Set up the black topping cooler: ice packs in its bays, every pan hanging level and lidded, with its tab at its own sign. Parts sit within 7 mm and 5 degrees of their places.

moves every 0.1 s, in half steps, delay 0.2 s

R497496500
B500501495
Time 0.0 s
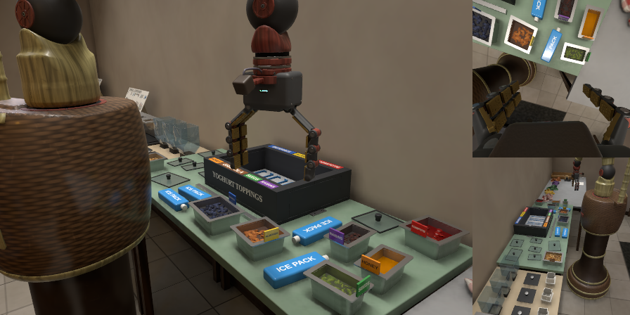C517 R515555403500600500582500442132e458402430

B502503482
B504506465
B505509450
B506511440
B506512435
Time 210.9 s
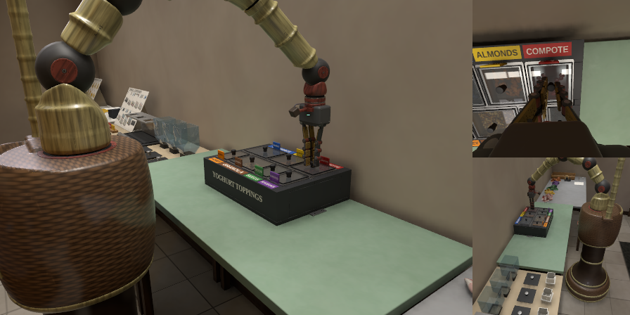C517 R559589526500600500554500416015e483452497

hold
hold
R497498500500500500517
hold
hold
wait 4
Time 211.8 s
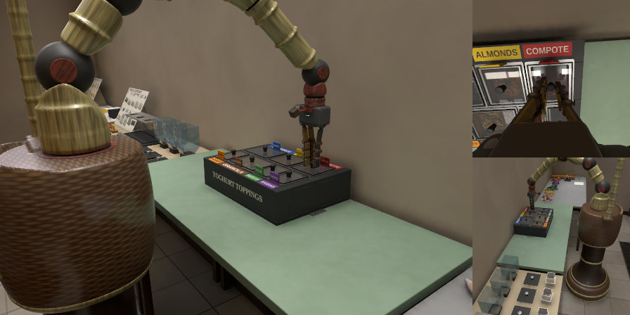C517 R559589526500600500554500416018e483453497

hold
hold
hold
R499476498500500500540
R496450498500500500540
R493420498502500499540
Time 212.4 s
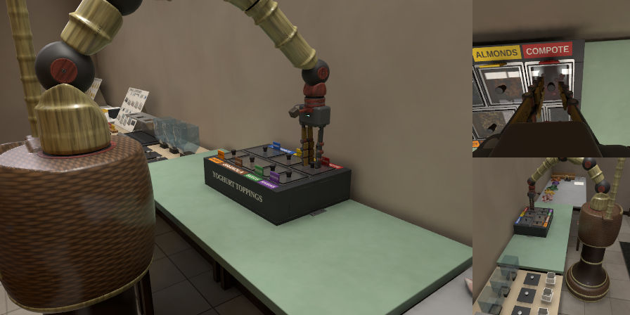C517 R559590526500600500554499416032e483453497

R486404496500500500540
R471400488500500500540
R449408480500500500540
R427424470500500500540
R415438468500500503540
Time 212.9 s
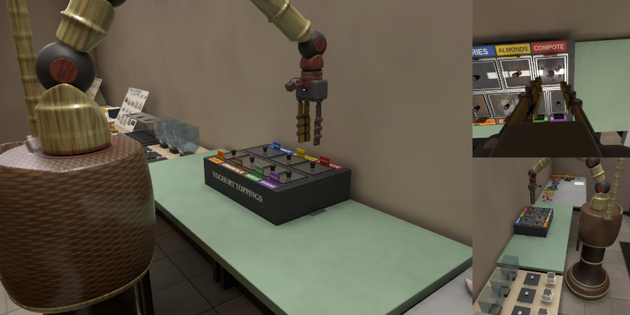C517 R555567524501600500554500416046e474440494

R413456466500500503540
R423472468500500503540
R444486477500500503540
R466494487498500501540
R484498493498500501537
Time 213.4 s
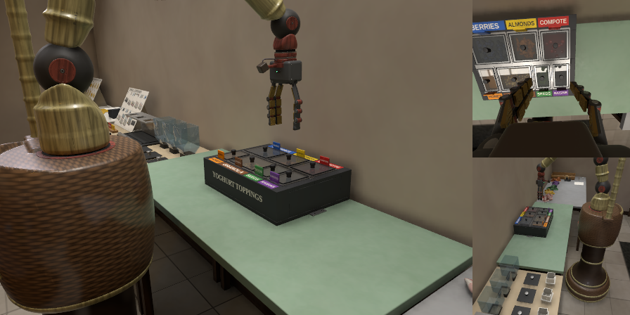C517 R534555516501600501554500416091e456423486

hold
hold
hold
hold
hold
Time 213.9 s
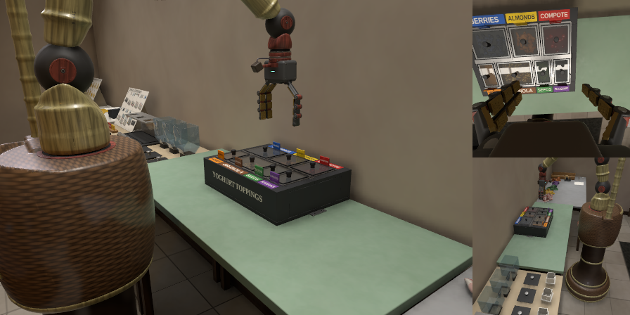C517 R532555515501600500554500416132e453421485

hold
hold
hold
hold
hold
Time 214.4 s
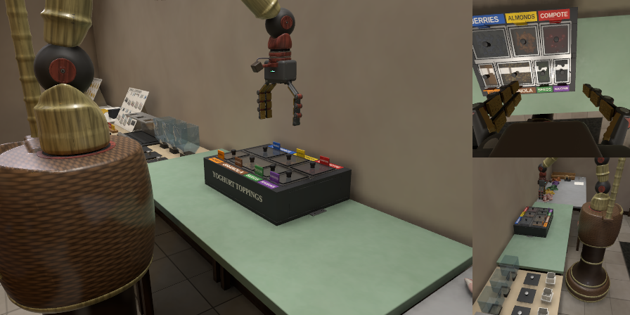C517 R532555515501600500554500416132e453421485

hold
hold
hold
hold
hold
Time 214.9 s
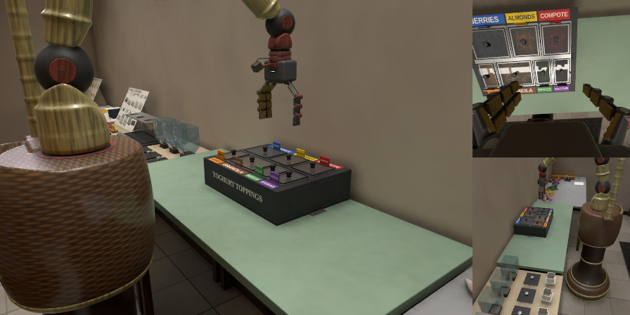C517 R532555515501600500554500416132e453421485

done
